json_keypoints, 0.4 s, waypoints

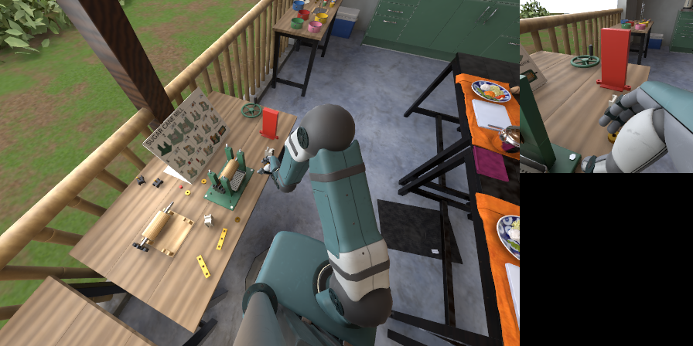R 415 394 872, -4 64 -76, 100 6 1, 44, tips 15 17 124, 21 76 125, 4 76 125. Base. Head 26 61. Camera 0 202 1623, 44 21 -87, 44 -90 0
{"arm": {"points": [419.4, 316.9, 963.6, 383.1, 392.1, 871.7, 446.8, 396.2, 872.0], "thumb": [15.1, 17.5, 124.4], "index": [21.1, 76.1, 125.3], "middle": [4.2, 76.4, 125.3]}, "base": [0.0, 0.0, 0.000], "head": [0.454, 1.059]}

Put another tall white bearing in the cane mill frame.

{"arm": {"points": [419.5, 316.9, 963.6, 382.6, 392.0, 871.7, 447.3, 396.3, 872.0], "thumb": [15.3, 17.4, 124.4], "index": [21.1, 76.3, 125.3], "middle": [4.1, 76.5, 125.6]}, "base": [67.4, -3.0, -0.093]}
